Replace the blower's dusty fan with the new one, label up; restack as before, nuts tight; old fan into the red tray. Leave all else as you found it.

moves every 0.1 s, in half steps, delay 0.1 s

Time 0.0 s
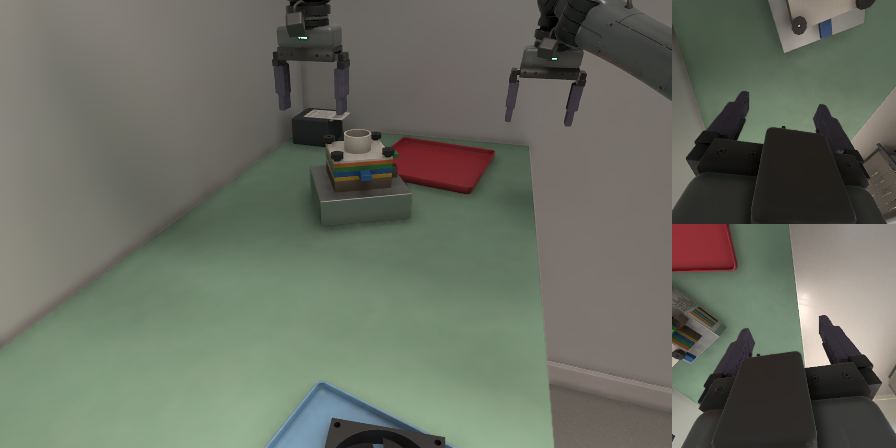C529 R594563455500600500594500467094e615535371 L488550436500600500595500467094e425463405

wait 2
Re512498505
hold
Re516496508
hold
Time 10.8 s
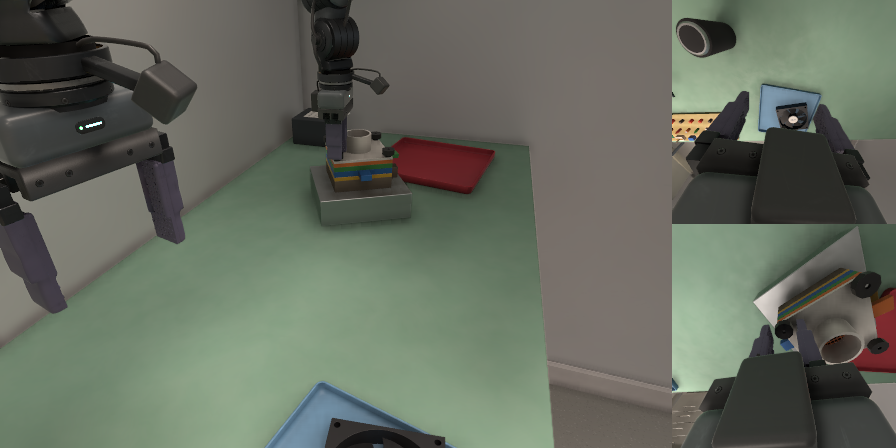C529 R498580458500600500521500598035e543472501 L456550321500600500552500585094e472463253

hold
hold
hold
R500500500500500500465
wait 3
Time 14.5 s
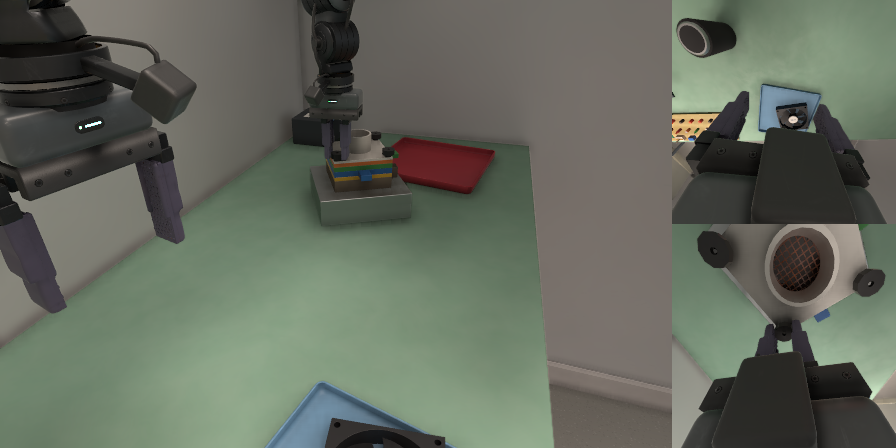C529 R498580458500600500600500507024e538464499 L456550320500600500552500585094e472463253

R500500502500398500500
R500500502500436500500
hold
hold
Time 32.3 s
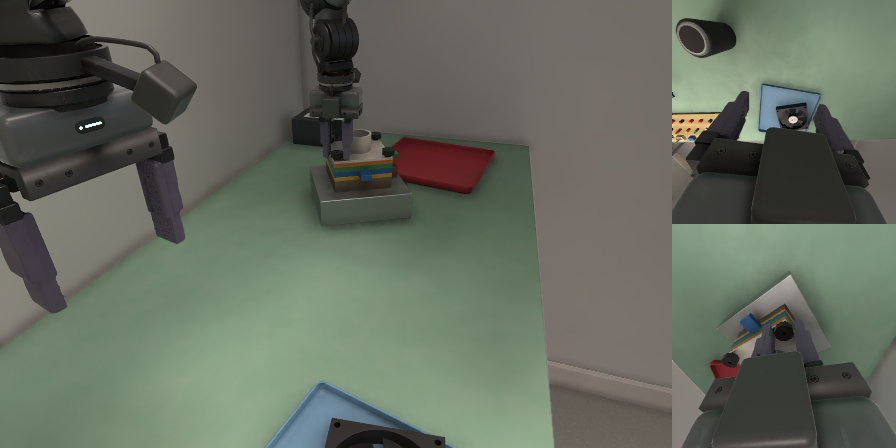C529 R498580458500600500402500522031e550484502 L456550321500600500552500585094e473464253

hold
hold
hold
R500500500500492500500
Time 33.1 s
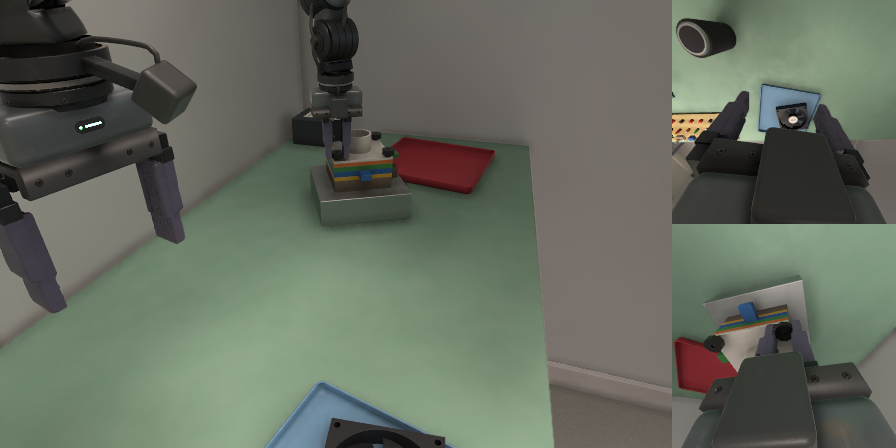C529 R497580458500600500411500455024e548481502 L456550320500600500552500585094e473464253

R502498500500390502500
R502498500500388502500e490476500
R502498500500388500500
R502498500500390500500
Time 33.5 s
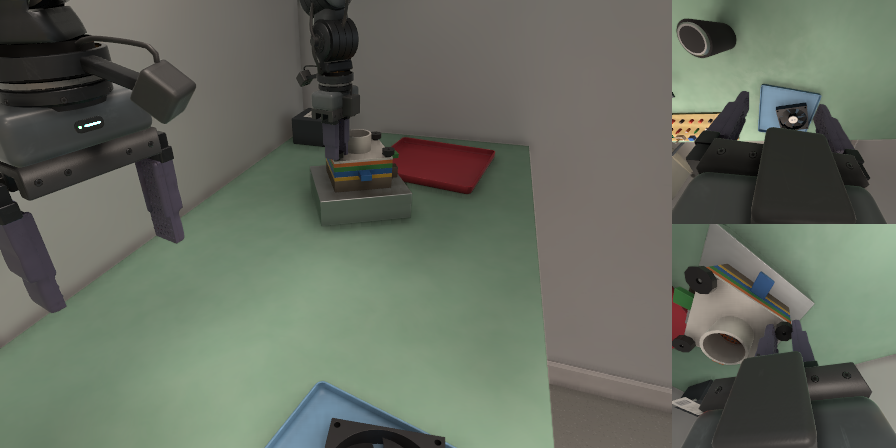C529 R497580458500600500465500406024e546477502 L456550321500600500552500585094e472463253

R502498500500390500500
R502498500500388500500
R502498501500388500500e487472499
R502498501500388500500
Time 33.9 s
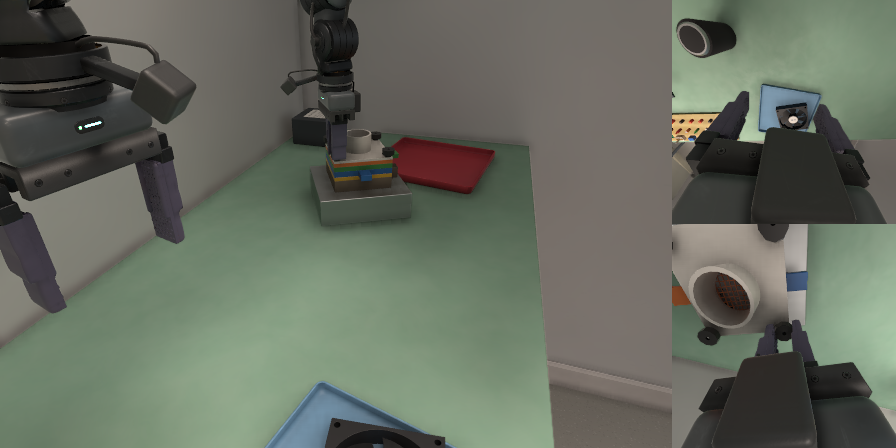C529 R497580458500600500547500412024e543472501 L456550320500600500552500585094e472463253

R502498501500388500500
R502498501500388500500
R502498501500390500500e487470497
R500498502500390500500
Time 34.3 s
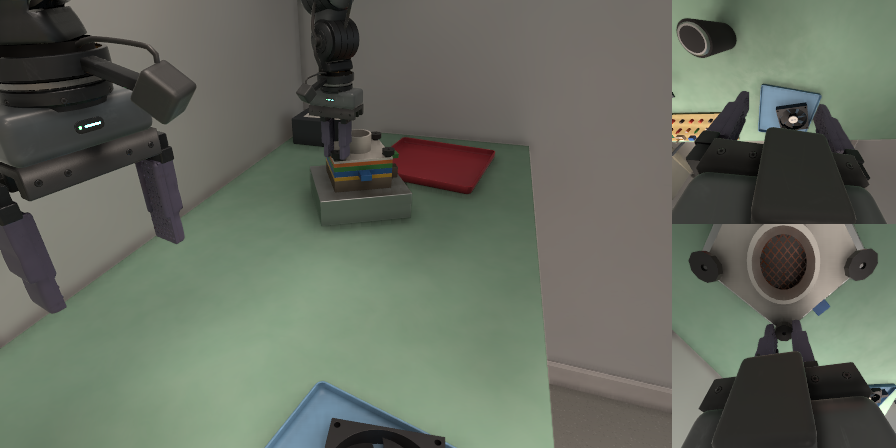C529 R498580458500600500597500478024e540467500 L456550320500600500552500585094e472463253

R500498502500388500500
R500498502500396500500
R500496502500436500500
R500494502
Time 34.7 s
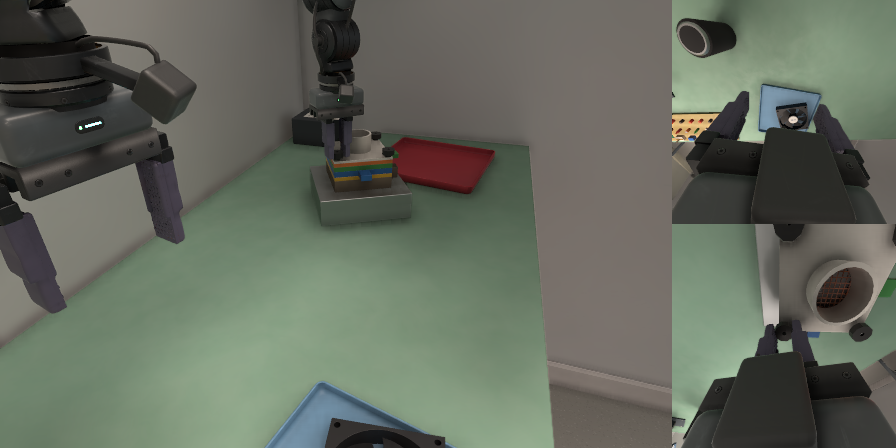C529 R498579458500600500588500547024e537462499 L456550320500600500552500585094e472463253

hold
hold
hold
R500484500
R501468496500508500500
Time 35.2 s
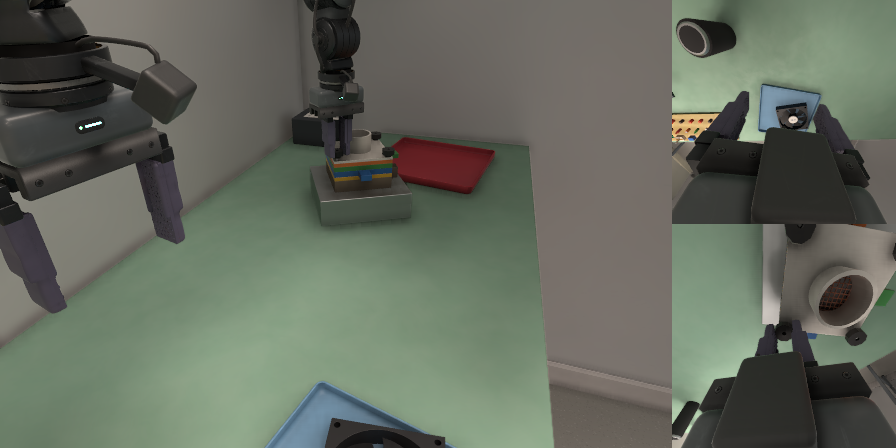C529 R498578458500600500588500547024e537461499 L456550320500600500552500585094e472463253

R510472473500538500500
R519484444500572498500e488510493
R526504428500590498500e478528485
R527522424500598500500e474548479
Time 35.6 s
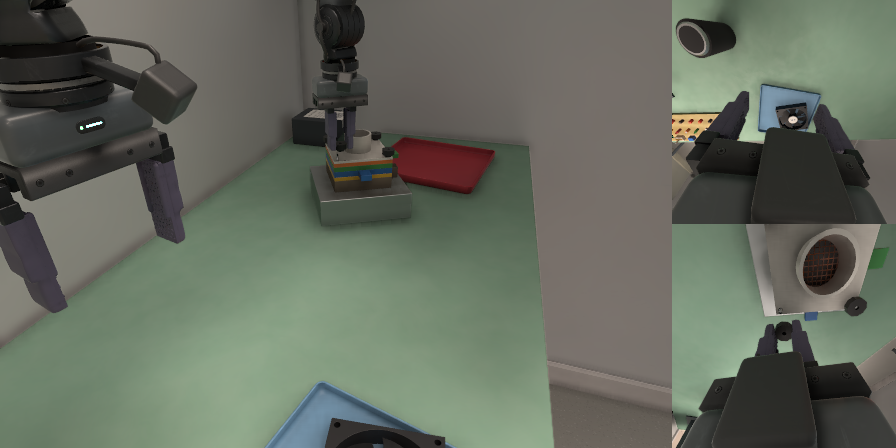C529 R501573450500600500599500511024e535463498 L456550320500600500552500585094e472464253

R529536425500600500500e478562478
R526542428500602500500e479568474
R524550430500602500500e480572468
R523554433500600500500e483574465
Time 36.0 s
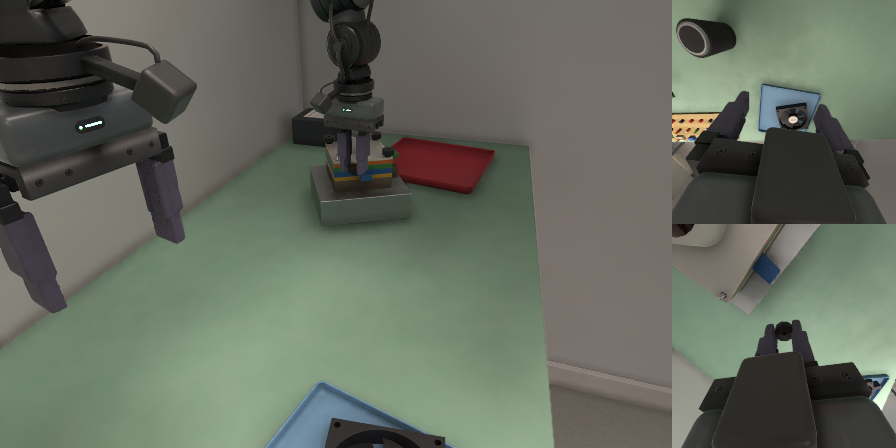C529 R507582433500600500579500438024e531478492 L456550321500600500552500585094e472463253

R523554435500602500500e491578461
R524556437500602500500e496578460
R522558439500602502500
R522558439500600502500
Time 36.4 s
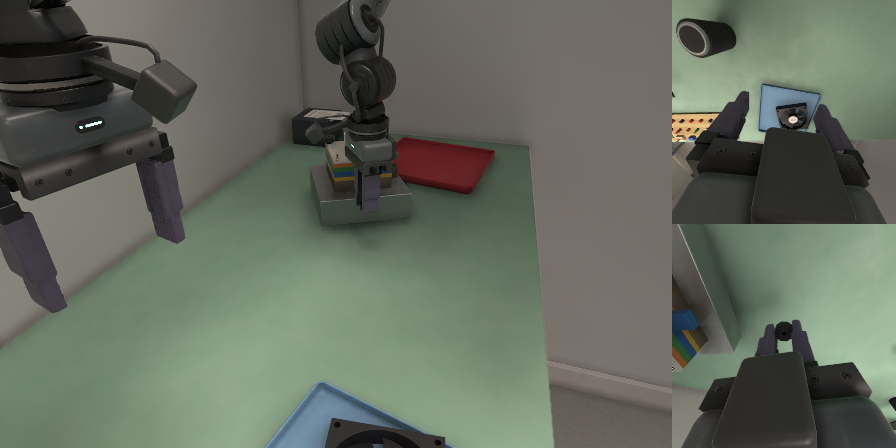C529 R513596417500600500503500400024e530495482 L456550320500600500552500585094e472463253

R520558446500596500500
R516558457500588500500
R510550473500570500500
R505540486500546500500
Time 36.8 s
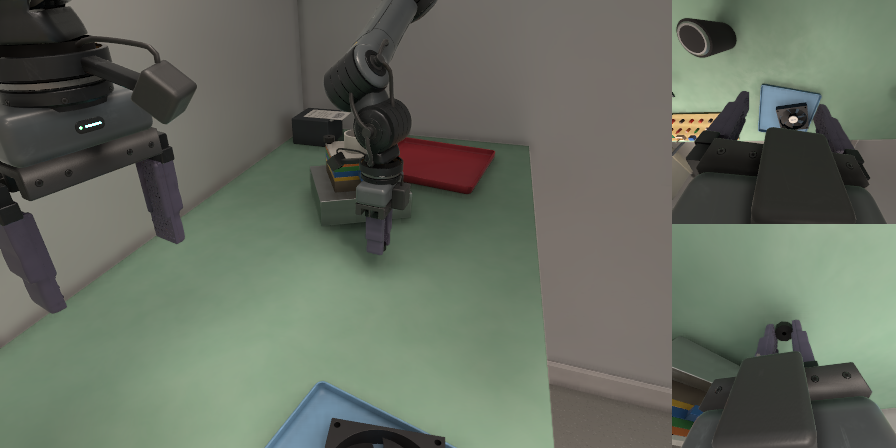C529 R517609407500600500441500419024e534510474 L456550320500600500552500585094e472463253

R499528496500524500500
R500518500
hold
hold
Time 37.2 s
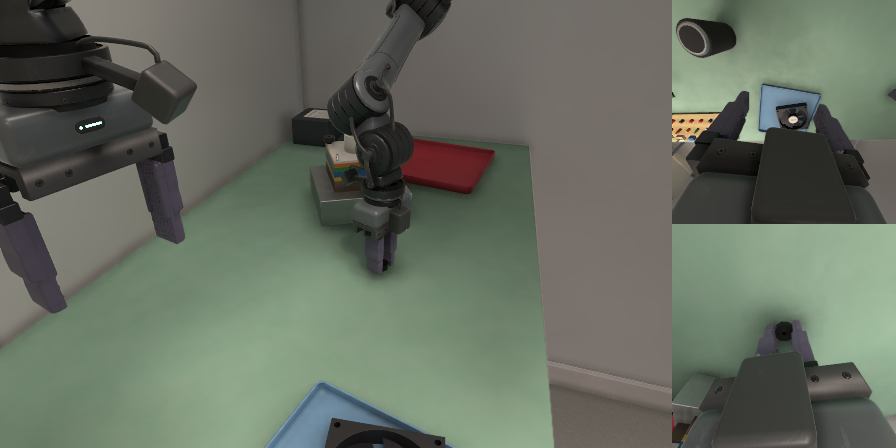C529 R517613407500600500433500426024e536513473 L456550321500600500552500585094e472463253

hold
hold
R500500500500500500512
hold
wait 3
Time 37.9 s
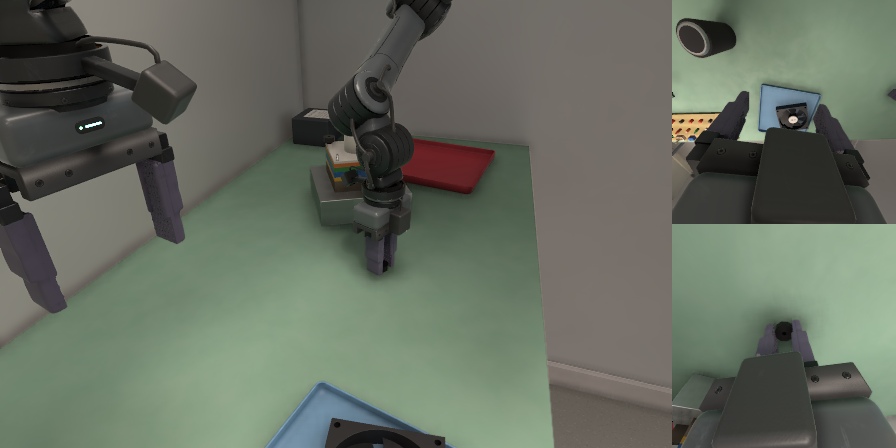C529 R517613407500600500433500426035e536513473 L456550321500600500552500585094e472463253

hold
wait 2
R500486500
R501468504500506500500
R502448516500538500500
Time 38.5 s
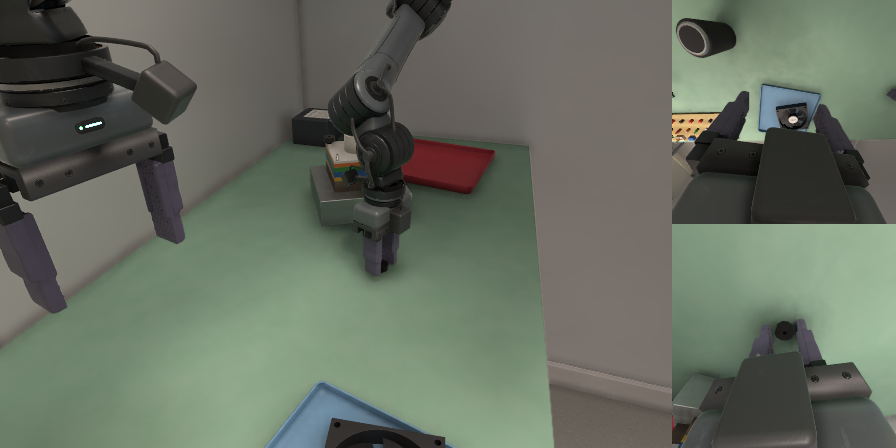C529 R517611407500600500433500426036e536512474 L456550320500600500552500585094e472463253

R506434532500574500500e520480538
R508432551500594500500e511456553
R508434566500604500500e497426563
R510436574500606500500e505418565
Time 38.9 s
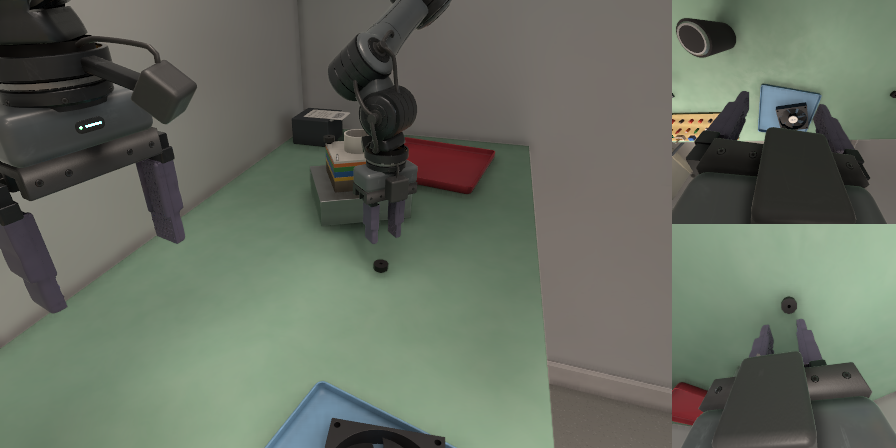C529 R518595418499600500401499485036e538502485 L456551320500600500552500585094e473464253

R512438575500606498500e524424564
R514442577500606498500e533426562
R512442577500606498500e545430557
R511446580500606498500e567446556
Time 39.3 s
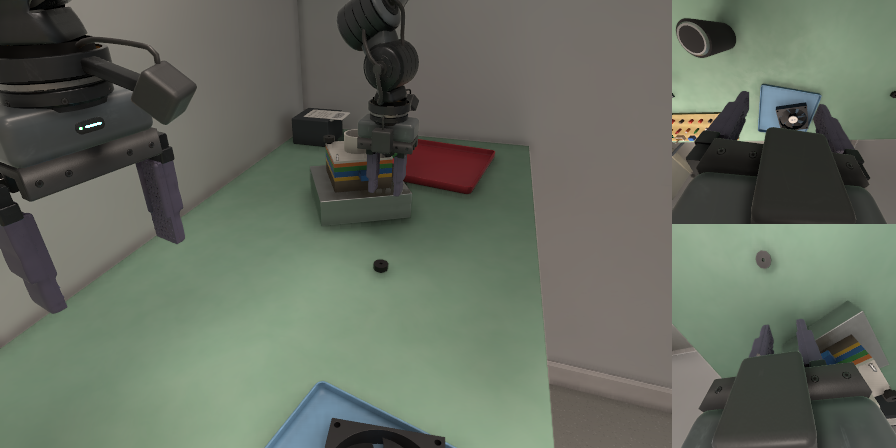C529 R520583433499600500415500553036e546485499 L456550320500600500552500585094e473464253

R512456584500606498500e582460548
R512466585500602500500e586466541
R510472584500596500500e582468532
R511484569500578500500
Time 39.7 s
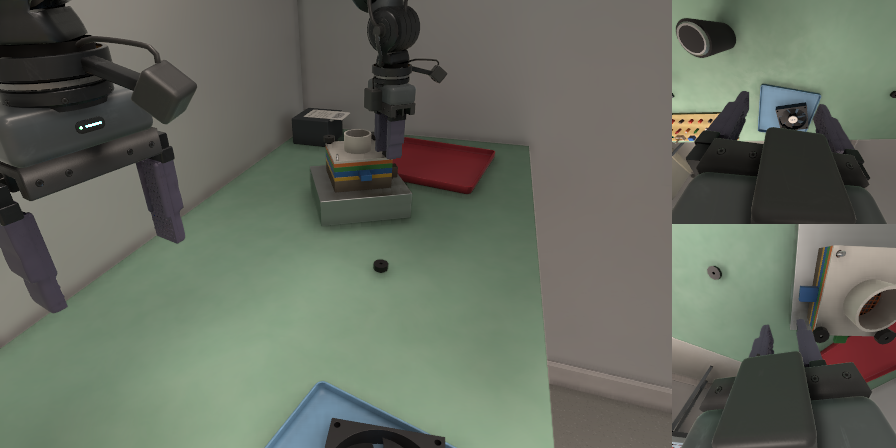C529 R523573452499600500479500598036e564477509 L456551321500600500552500585094e473463253

R508492551500558500500
R504498534500538500500
R503500520500522500500
R502500508
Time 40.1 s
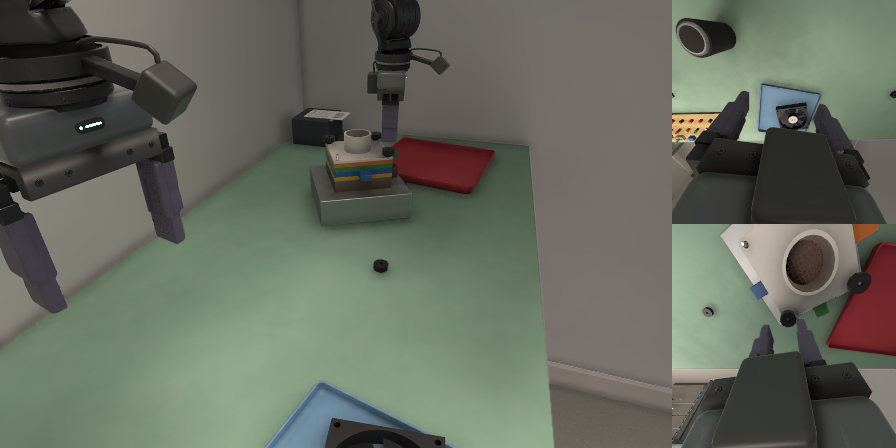C529 R524571462499600500519501598036e573475511 L456550321500600500552500585094e473463253

R500500502
R498500500502500500500
hold
R500500500
